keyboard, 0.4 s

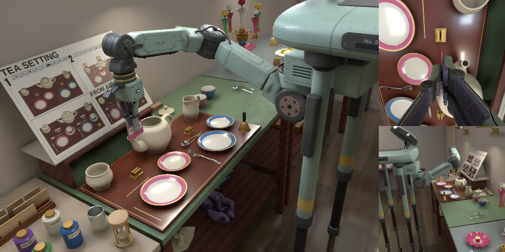R -213 464 868, 0 100 0, -82 0 57, 1. Base. Camera 643, -4 49 87, 100 9 0

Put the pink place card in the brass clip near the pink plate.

> a14 f72 s26 x1
